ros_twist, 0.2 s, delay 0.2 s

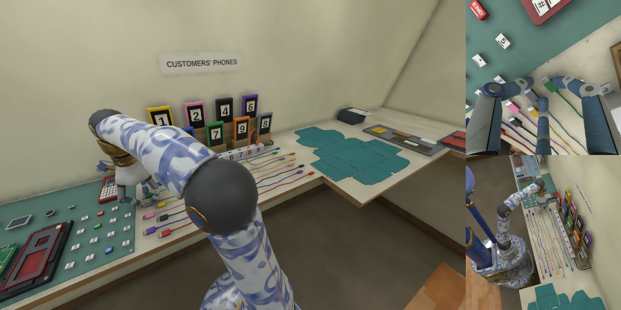R 448 220 18, 4 1 -100, 45 -89 1, 35, tips 0 -26 146, 22 13 147, -23 13 147. Base. Head -26 35. Camera 19 112 416, 74 -36 -57, -44 -90 0

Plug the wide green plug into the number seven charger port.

twist: {linear: {x: 0.024, y: -0.031, z: 0.028}, angular: {x: 0.10, y: 0.09, z: -0.88}}
gripper: {position: 0.035}
thumb: {thumb_x: 0.000, thumb_y: 0.000, thumb_z: 0.000}
index: {index_x: 0.000, index_y: 0.000, index_z: 0.000}
middle: {middle_x: 0.000, middle_y: 0.000, middle_z: 0.000}
cmd_vel: {linear: {x: 0.000, y: 0.000}, angular: {z: 0.00}}
head: {pan: 0.00, tilt: 0.00}
